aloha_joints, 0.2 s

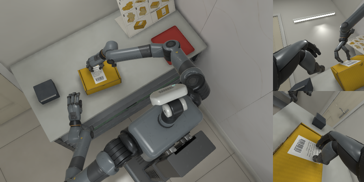R joints 57 33 -74 76 80 -35 -19, 616 14 98, 2 5 -100, 40 92 5, 34, tips 17 21 123, 26 71 124, 6 71 125, -15 72 121. L joints -4 66 -48 111 61 42 -7, 490 213 166, 69 -54 -47, -48 13 -87, 43, tips 17 -17 123, 26 -76 125, 6 -77 124, -15 -77 121. Torso joints 780. Base. Camera -35 257 1572, 24 -23 -94, -61 -79 4
[-0.074, 1.148, -0.841, 1.935, 1.065, 0.741, -0.122, 0.45, 0.017, -0.017, 0.123, 0.026, -0.076, 0.125, 0.006, -0.077, 0.124, -0.015, -0.077, 0.121, 0.994, 0.569, -1.289, 1.332, 1.393, -0.610, -0.328, 0.35, 0.017, 0.021, 0.123, 0.026, 0.071, 0.124, 0.006, 0.071, 0.125, -0.015, 0.072, 0.121, 0.780, 0.000, 0.000, 0.000]

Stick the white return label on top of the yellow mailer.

[-0.070, 1.147, -0.841, 1.931, 1.066, 0.738, -0.120, 0.45, 0.017, -0.017, 0.123, 0.026, -0.076, 0.125, 0.006, -0.077, 0.124, -0.015, -0.077, 0.121, 0.986, 0.559, -1.290, 1.315, 1.403, -0.601, -0.348, 0.34, 0.017, 0.022, 0.123, 0.026, 0.071, 0.124, 0.006, 0.072, 0.124, -0.015, 0.072, 0.121, 0.779, 0.000, 0.000, 0.000]
